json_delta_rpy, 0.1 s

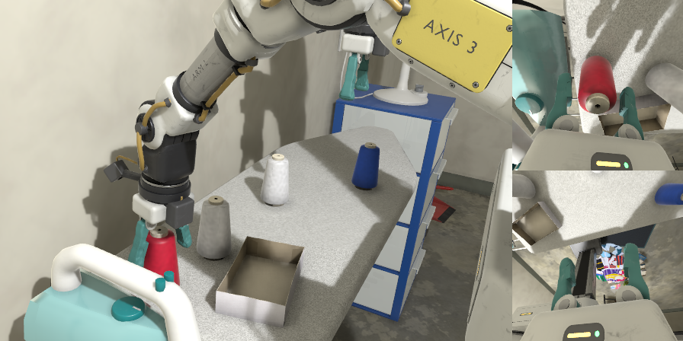R 403 -288 1155, 0 0 -100, 0 -100 0, 72. L 561 43 954, 8 -2 -100, -26 -97 0, 70. Camera 179 542 1343, 40 -83 -39, -89 -46 7

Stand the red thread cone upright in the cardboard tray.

{"left": {"grip": 0.53}}
